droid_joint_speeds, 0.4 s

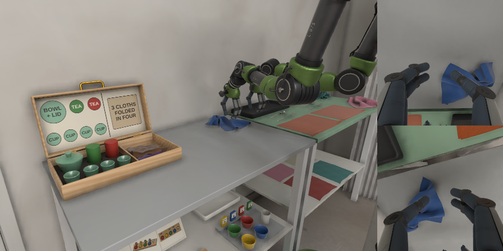R joints -10 7 95 -14 -62 -159, 583 -160 957, 4 0 -100, -99 16 -4, 40, tips 0 -29 145, 12 28 147, -12 28 146. L joints -24 13 88 -16 -61 -157, 588 32 957, 4 0 -100, 100 -5 4, 41, tips 0 29 146, 12 -29 147, -12 -28 147. Torso joints 768. Base. Camera -183 898 1290, 74 -58 -32, -62 -78 -1

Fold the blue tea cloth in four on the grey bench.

[0.08, 0.24, -0.53, 0.01, 0.23, -0.01, 0.68, 0.000, 0.000, 0.000, 0.000, 0.000, 0.000, 0.000, 0.000, 0.000, -0.02, 0.37, -0.78, 0.18, 0.40, -0.25, 0.68, 0.000, 0.000, 0.000, 0.000, 0.000, 0.000, 0.000, 0.000, 0.000, 0.000, 0.000, 0.000, 0.000]
